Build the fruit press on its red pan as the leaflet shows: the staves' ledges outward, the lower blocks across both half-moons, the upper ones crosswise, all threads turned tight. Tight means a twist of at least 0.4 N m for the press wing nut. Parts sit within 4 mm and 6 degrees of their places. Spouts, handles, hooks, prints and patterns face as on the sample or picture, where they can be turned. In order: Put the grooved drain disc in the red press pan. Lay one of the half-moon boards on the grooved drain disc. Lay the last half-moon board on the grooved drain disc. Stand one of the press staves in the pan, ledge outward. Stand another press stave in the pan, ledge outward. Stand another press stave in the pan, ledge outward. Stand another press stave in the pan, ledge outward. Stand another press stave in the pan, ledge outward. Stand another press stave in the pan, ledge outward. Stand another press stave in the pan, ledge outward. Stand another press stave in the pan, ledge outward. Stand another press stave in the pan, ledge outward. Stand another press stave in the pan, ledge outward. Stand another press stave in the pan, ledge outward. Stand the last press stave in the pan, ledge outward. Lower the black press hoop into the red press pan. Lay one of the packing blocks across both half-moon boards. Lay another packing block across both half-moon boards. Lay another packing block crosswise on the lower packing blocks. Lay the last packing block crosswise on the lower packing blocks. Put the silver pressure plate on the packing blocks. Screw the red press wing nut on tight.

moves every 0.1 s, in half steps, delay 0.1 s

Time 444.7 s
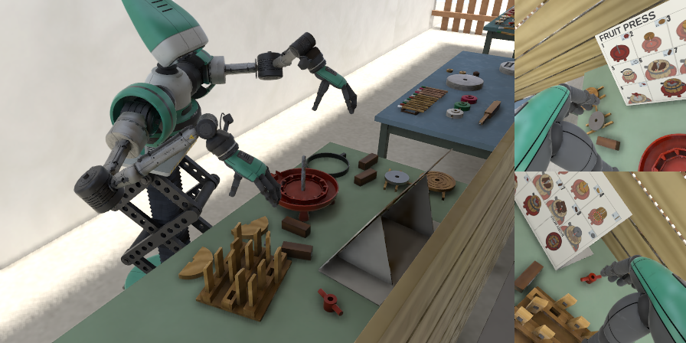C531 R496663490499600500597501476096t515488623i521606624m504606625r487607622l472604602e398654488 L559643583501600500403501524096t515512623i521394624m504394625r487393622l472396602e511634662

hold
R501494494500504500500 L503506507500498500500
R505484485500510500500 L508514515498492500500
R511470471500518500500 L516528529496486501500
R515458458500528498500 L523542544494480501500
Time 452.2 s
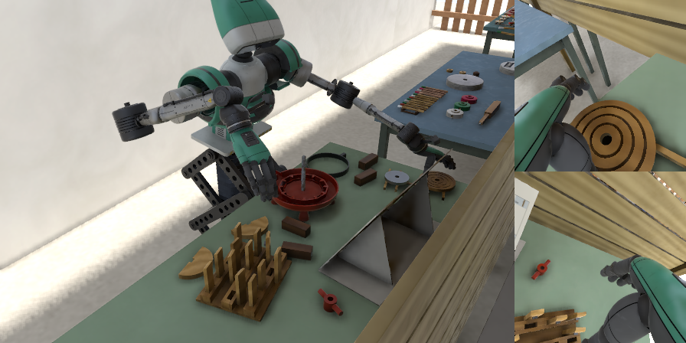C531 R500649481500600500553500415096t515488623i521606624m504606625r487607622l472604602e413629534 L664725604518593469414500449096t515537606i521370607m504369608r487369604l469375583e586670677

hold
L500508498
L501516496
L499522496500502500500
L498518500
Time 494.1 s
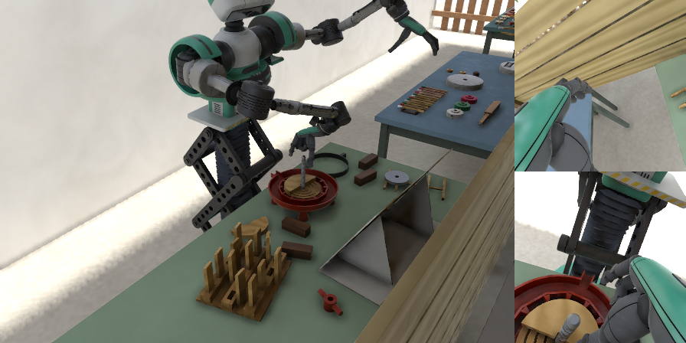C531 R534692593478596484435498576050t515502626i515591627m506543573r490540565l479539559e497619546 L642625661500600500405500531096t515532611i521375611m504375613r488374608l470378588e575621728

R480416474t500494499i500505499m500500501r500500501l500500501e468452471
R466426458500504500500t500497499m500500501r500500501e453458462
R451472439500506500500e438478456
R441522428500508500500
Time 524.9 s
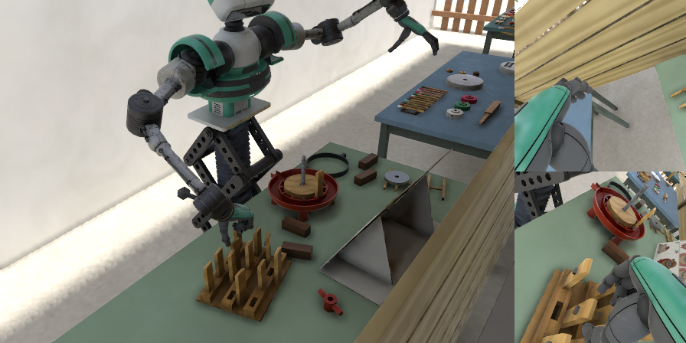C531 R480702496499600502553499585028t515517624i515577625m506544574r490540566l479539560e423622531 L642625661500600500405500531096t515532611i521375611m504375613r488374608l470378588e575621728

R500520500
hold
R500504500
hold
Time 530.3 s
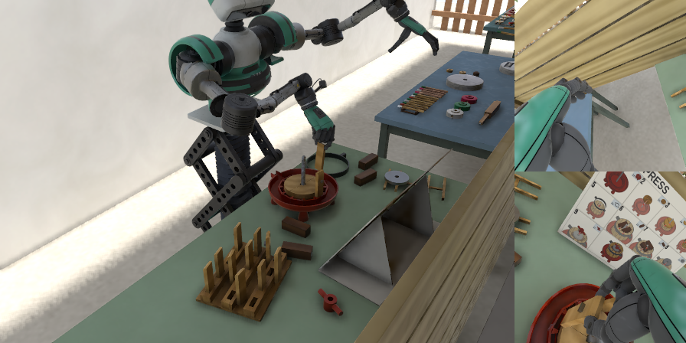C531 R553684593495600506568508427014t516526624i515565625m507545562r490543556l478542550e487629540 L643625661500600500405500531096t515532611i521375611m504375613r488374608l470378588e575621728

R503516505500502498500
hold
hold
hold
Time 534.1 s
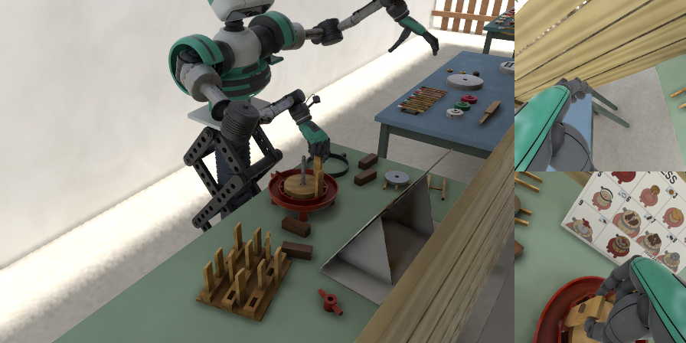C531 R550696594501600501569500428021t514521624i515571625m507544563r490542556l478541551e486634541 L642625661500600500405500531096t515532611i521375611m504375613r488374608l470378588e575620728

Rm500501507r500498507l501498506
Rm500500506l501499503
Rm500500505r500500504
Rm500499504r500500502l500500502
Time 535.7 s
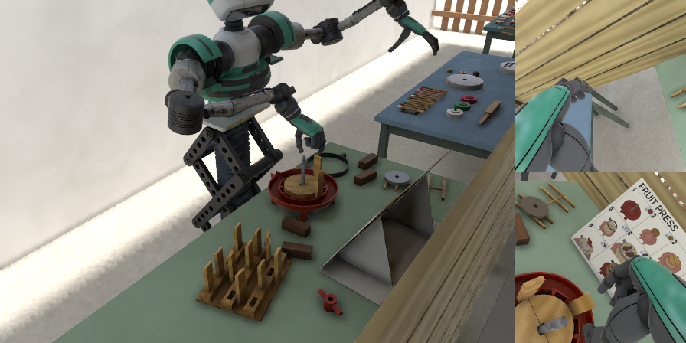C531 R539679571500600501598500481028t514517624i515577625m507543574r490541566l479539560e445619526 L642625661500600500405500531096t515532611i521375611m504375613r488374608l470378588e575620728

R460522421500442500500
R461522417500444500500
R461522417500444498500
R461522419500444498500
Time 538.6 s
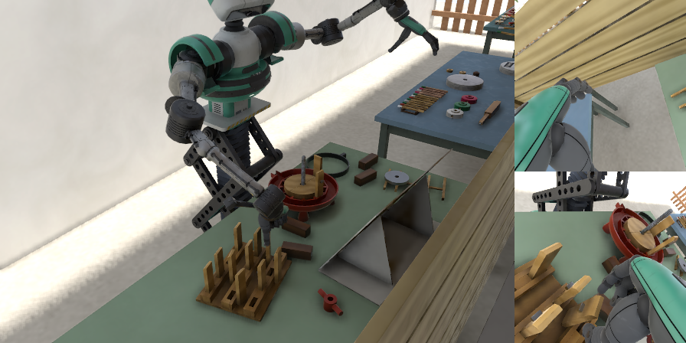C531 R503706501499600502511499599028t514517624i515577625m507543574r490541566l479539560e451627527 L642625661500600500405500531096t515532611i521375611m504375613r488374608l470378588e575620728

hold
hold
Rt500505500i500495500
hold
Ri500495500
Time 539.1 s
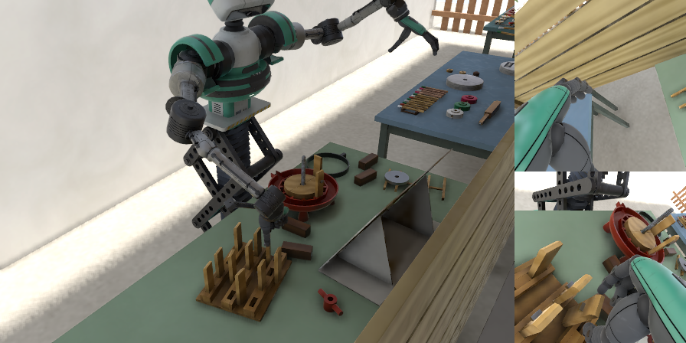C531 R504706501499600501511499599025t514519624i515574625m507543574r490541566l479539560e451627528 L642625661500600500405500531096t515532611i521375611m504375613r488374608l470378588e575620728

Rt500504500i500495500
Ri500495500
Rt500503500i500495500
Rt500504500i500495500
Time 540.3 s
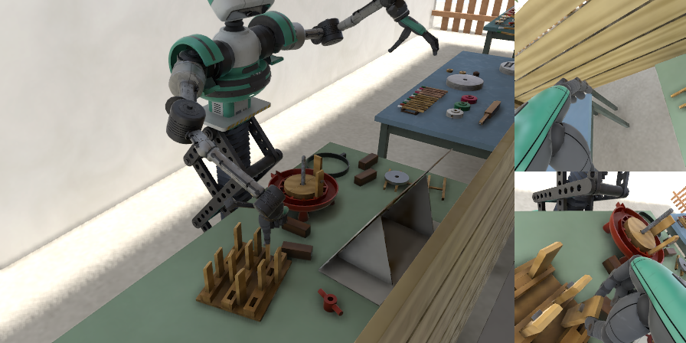C531 R503704501499600501511499599014t515525624i516565625m507544569r490540562l479539556e450626527 L642625661500600500405500531096t515532611i521375611m504375613r488374608l470378588e575620728

R500444502m500500497r500500497l500500498
R498434502
R499430504m500500497r500501497l500501498e483468495
R502424511
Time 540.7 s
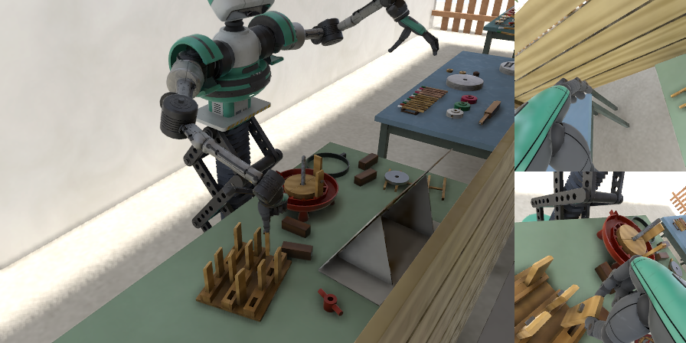C531 R503693501499600501511499599014t515525624i516565625m507544567r490540559l479540554e446622527 L642625661500600500405500531096t515532611i521375611m504375613r488374608l470378588e575620728

R502414523500498500500m500500497r500501498l500501498
R505416541500494500500
R508424560500490500500
R511452579498490502500m500501499r499501499l500501499
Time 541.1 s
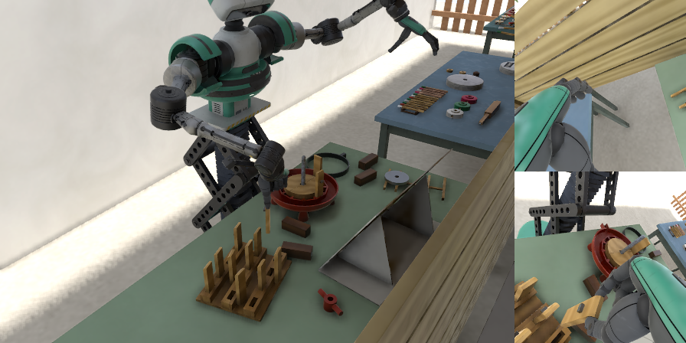C531 R505675509499600501507499600014t515525624i516565625m507544563r490541557l479541552e439615527 L642625661500600500405500531096t515532611i521375611m504375613r488374608l470378588e575620728

R513486595498490502500
R515514606498488500500e479498503
R515524610498488500500e488498502
R517524610498488500500
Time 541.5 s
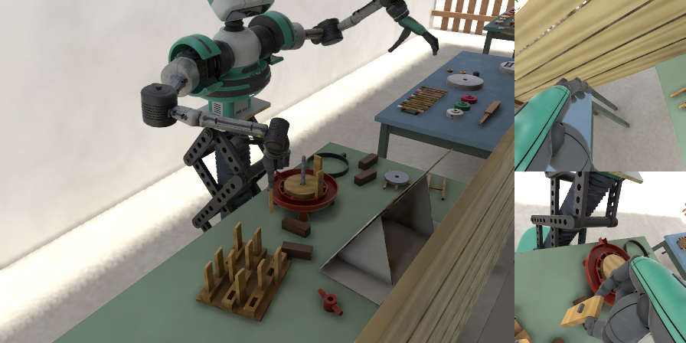C531 R508675530499600497499502600014t515525624i516565625m507545563r490542556l478542551e434614527 L642625661500600500405500532096t515532611i521375611m504375613r488374608l470378588e575621728

R517522610500490500500
R515524610500490500500
R515522610498490500500
R517524608498488498500e531504495
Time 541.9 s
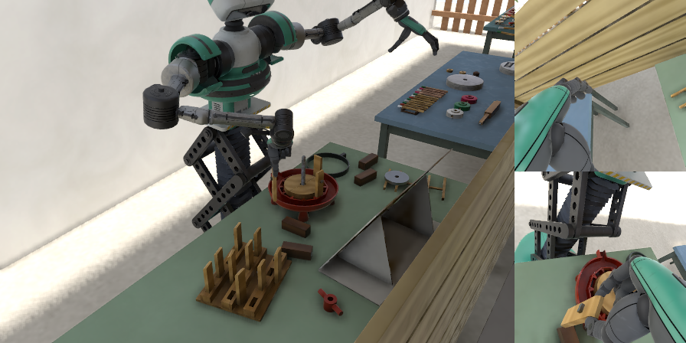C531 R511680553499600496491504599014t515525624i516565625m507545563r490542556l478542551e437616527 L642625661500600500405500531096t515532611i521375611m504375613r488374608l470378588e575620728

R517524608498488498500 Le500500500
R514522602498490500500
R512520589498490500500
R509520570500492498500
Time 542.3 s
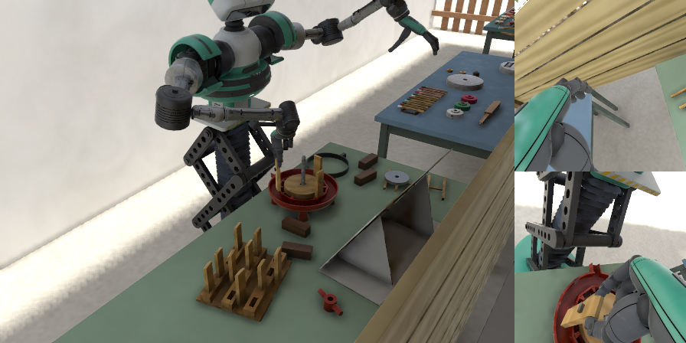C531 R514684574499600494483506598014t515525624i516565625m507545563r490542556l478542551e446617526 L642625661500600500405500531096t515532611i521375611m504375613r488374608l470378588e575620728

R506516548500494498500
R504510527500496500500
hold
R500500502
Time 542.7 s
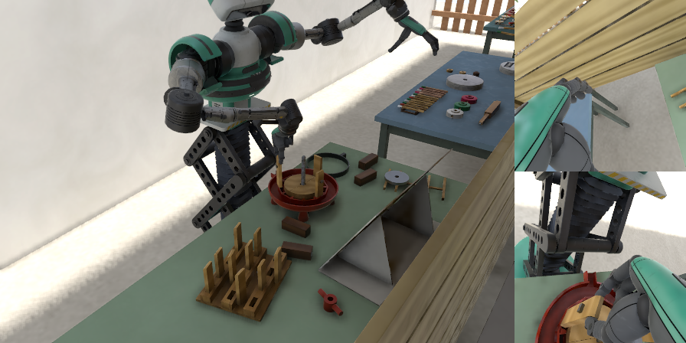C531 R515687581500600493480507598014t515525624i516565625m507545563r490542556l478542551e451618526 L642625661500600500405500531096t515532611i521375611m504375613r488374608l470378588e575620728

R498500500500500498500
hold
hold
R506506501498502500500
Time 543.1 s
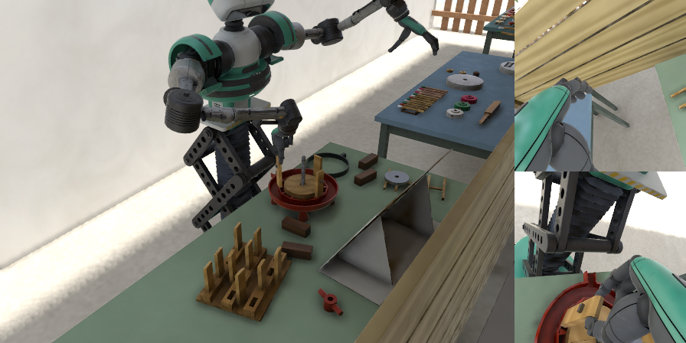C531 R515687581501600493480507598014t515525624i516565625m507545563r490542556l478542551e450618526 L642625661500600500405500531096t515532611i521375611m504375613r488374608l470378588e575620728

R512512502
R514514502496502499500
R512514502496502499500
R508512503
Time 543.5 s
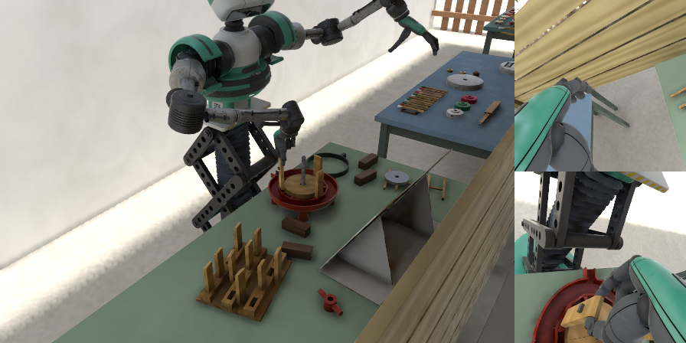C531 R517689581501600491481509598014t515525624i516565625m507545563r490542556l478542551e452619527 L642625661500600500405500531096t515532611i521375611m504375613r488374608l470378588e575620728

R502512502
R500508502
R499502504
R499500506
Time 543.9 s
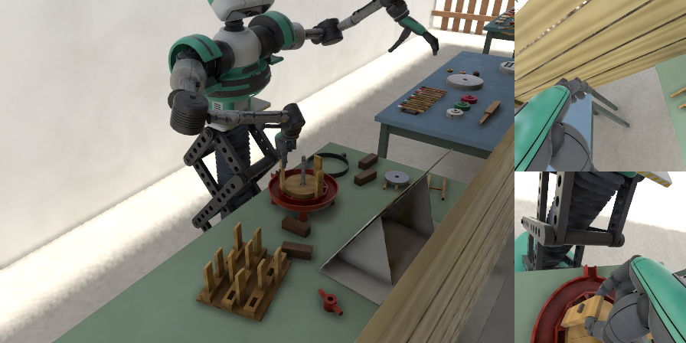C531 R518691581501600491481509598014t515525624i516565625m507545563r490542556l478542551e454620527 L642625661500600500405500531096t515532611i521375611m504375613r488374608l470378588e575620728

R499500506
R497504504
R498506500502500500500
R497506493504500501500
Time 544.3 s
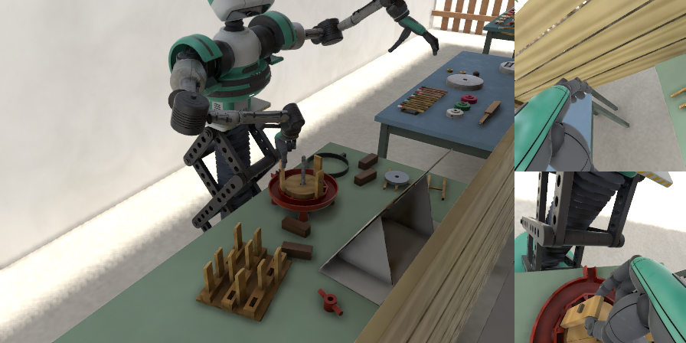C531 R517692582501600491481509598014t515525624i516565625m507545563r490542556l478542551e454620527 L642625661500600500405500531096t515532611i521375611m504375613r488374608l470378588e575620728

R496502489506500501500
R496502487508500501500
R498504488508500501500
R500508490508500501500
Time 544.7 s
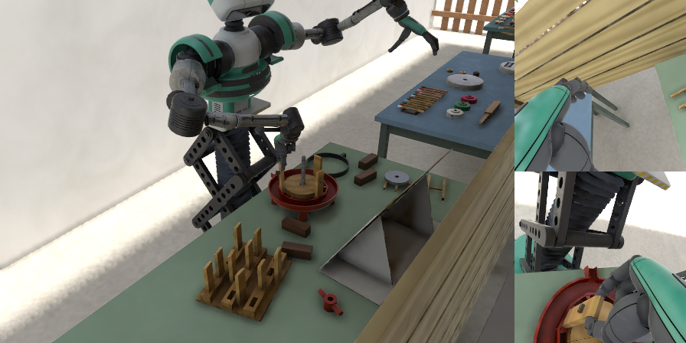C531 R517693580500600495481504598014t515525624i516565625m507545563r490542556l478542551e452621527 L642625661500600500405500531096t515532611i521375611m504375613r488374608l470378588e575620728

R501510492506500501500
R505510495506500501500
R507508497504500501500
hold
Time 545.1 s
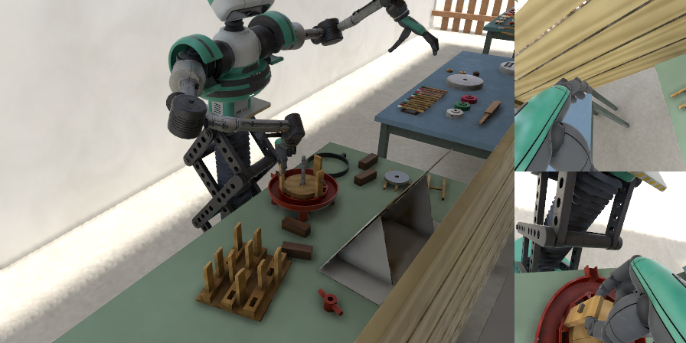C531 R517695579499600500481499598014t515525624i516565625m507545563r490542556l478542551e452623527 L642625661500600500405500531096t515532611i521375611m504375613r488374608l470378588e575620728

R502502498
hold
Rt503521494r500501499
R500500500
hold
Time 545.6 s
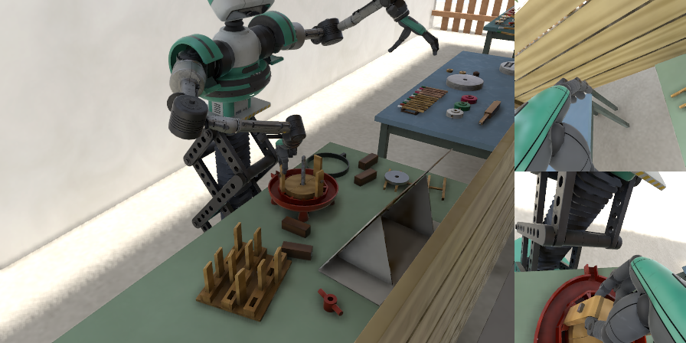C531 R518695579499600500481499598014t515525624i516565625m507545563r490542556l478542551e452623527 L642625661500600500405500531096t515532611i521375611m504375613r488374608l470378588e575620728

Rt502516496i502486496
R500500500502500500500t500505499i500495499
Rt500499500i500501500
Rt500499500i500501500
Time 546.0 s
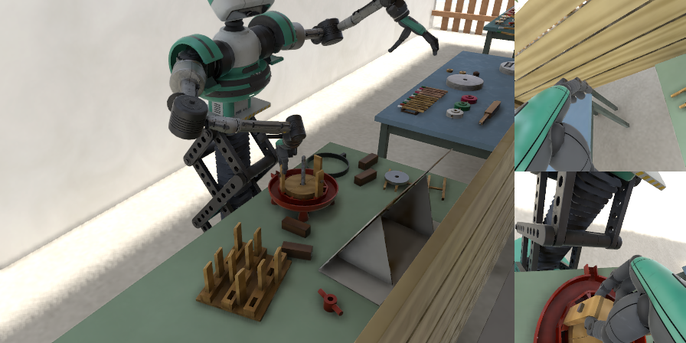C531 R518695579499600501481499598015t515525624i515566625m507545563r490543556l478542551e452623527 L642625661500600500405500531096t515532611i521375611m504375613r488374608l470378588e575620728

Rt500498500i500501500
Rt500498500i500502500
Rt500494500i500506500m500500502r500499502l500499501
Rt500493500i500509500m500499506l500500503
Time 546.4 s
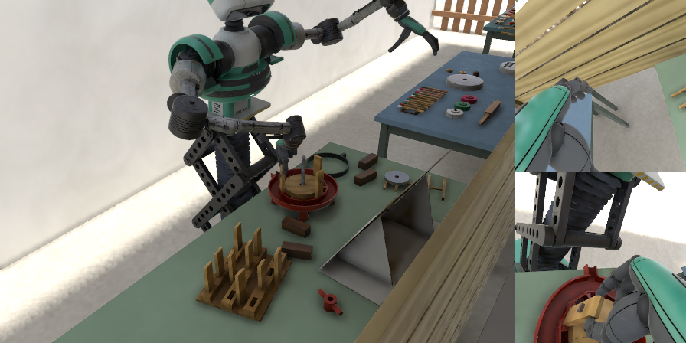C531 R518695579499600501481499598019t515522624i515568625m507545563r490543556l478542551e452623527 L642625661500600500405500531096t515532611i521375611m504375613r488374608l470378588e575620728

Rt500495500i500507500r500498506l500499504
Rm499500506r500499504l501497504
R500496500m499500506l501498504
R500484500r500500502l501499504
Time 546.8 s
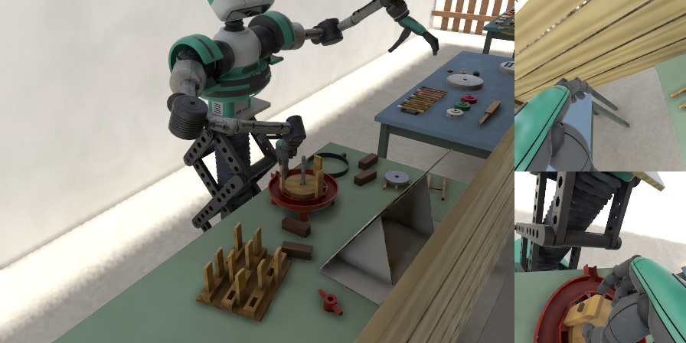C531 R518695579499600501481499598028t515517624i515576625m506544571r490541561l478539556e452623527 L642625661500600500405500531096t515532611i521375611m504375613r488374608l470378588e575620728

R500468500m500500503r500500502
R498450498500504500500r500500502e490476496
R495444491500508500500r500500502
R490464476500524500500r500500502
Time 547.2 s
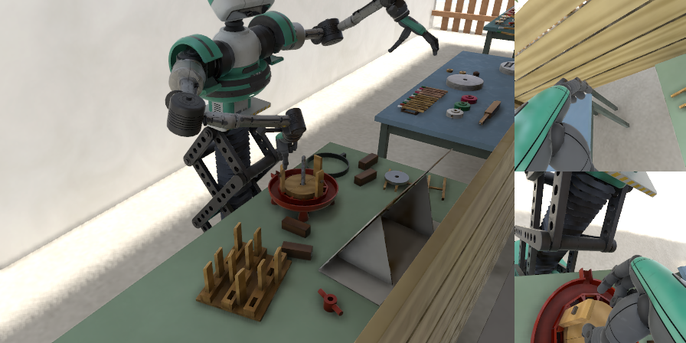C531 R518687578499600501484499599029t515516624i515577625m506544574r490541564l479539559e450619526 L642625661500600500405500532096t515532611i521375611m504375613r488374608l470378588e575621728

R484492461500542500500r500500502
R481498456500552502500
R482490459500554502500
R484490459500556500500
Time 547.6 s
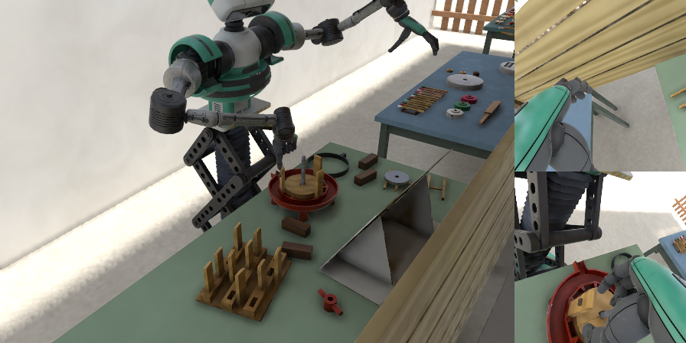C531 R515685571499600501513499599029t515516624i515577625m506544574r490541565l479539559e439618527 L642625661500600500405500532096t515532611i521375611m504375613r488374608l470378588e575621728

R483498457500556500500
R479504452500556500500
R478508446500556500500
R476508446500554500500
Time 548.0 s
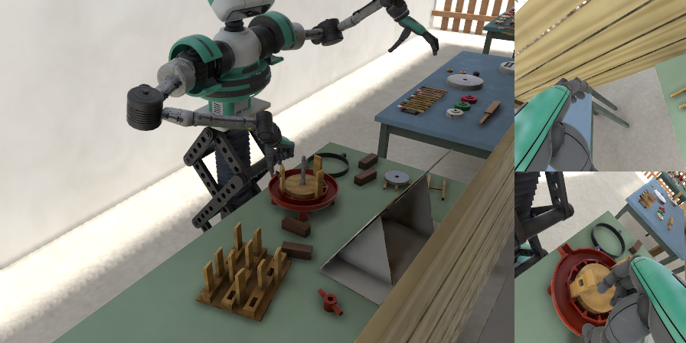C531 R511684562499600502551499586029t515516624i515577625m506544574r490541566l479539559e423617530 L642625661500600500405500531096t515532611i521375611m504375613r488374608l470378588e575621728

R476508446500554500500
R476506446500554500500
R477508444500556500500
R477508444498556500500
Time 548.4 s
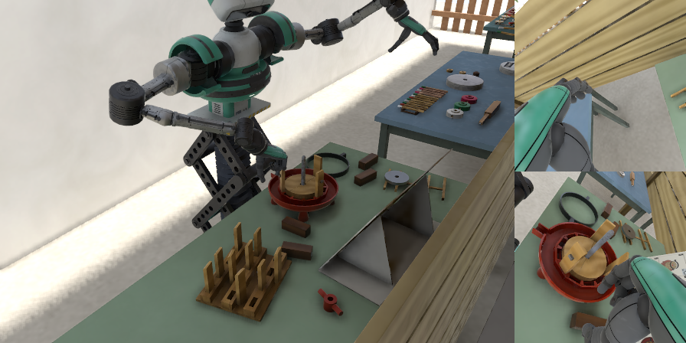C531 R506686548500600502583499556029t515516624i515577625m506544574r490541566l479539559e408615538 L642625661500600500405500531096t515532611i521375611m504375613r488374608l470378588e575621728

R476508446498554500500
R476506446500554500500
R476508446500556500500
R476508446498556500500e468498525
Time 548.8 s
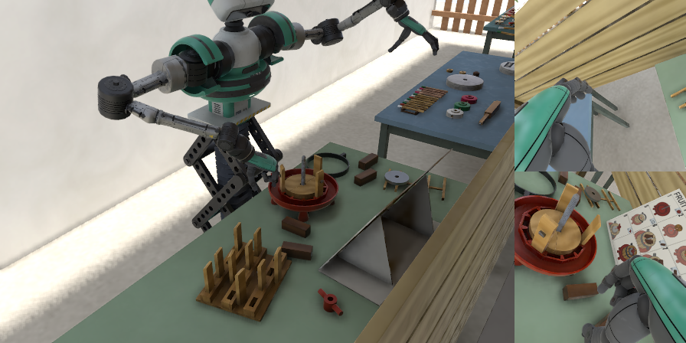C531 R501688537500600502598499519029t515516624i515577625m506544574r490541566l479539559e400613544 L642625661500600500405500531096t515532611i521375611m504375613r488374608l470378588e575621728

R476508446498554500500 Le500498500
R476506446500554500500
R476506446500556500500e481498515
R474510445498556500500
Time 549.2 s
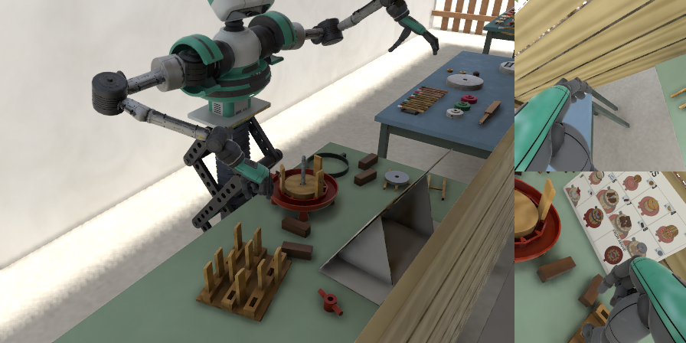C531 R496690526501600501598499480029t515516624i515577625m506544574r490541566l479539559e395612548 L642625661500600500405500531096t515532611i521375611m504375613r488374608l470378588e575620728

R476508446498556500500
R476506446500556500500
R476506446500556500500
R476508446500556502500
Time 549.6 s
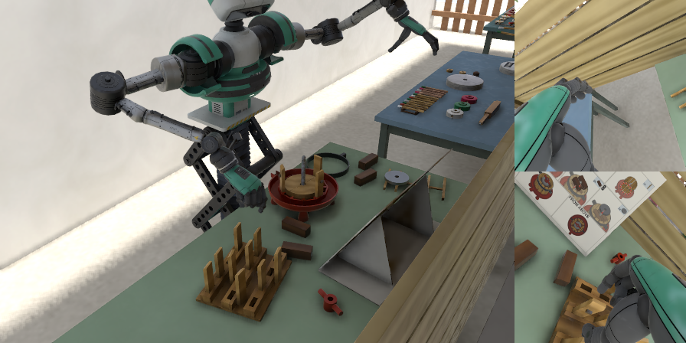C531 R491691514501600500582499443029t515516624i515577625m506544574r490541566l479539559e394613549 L642625661500600500405500531096t515532611i521375611m504375613r488374608l470378588e575620728

R476508447500556502500
R476506447498556500500
R478506448498556500500
R478508448500556500500
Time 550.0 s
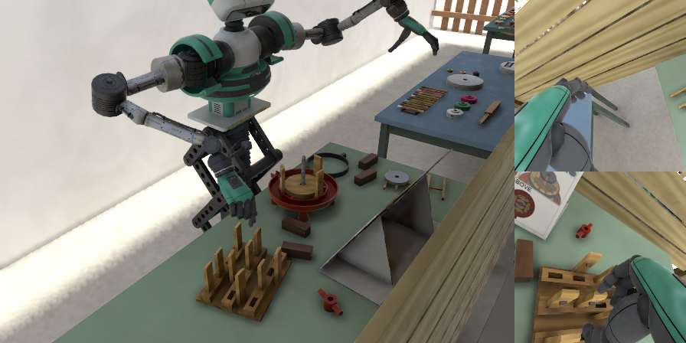C531 R486693503501600499554499416029t515516624i515577625m506544574r490541566l479539559e396614547 L642625661500600500405500531096t515532611i521375611m504375613r488374608l470378588e575620728

R478508448500556500500
R480508450500556500500
R482508450500556502500
R481512454500556502500
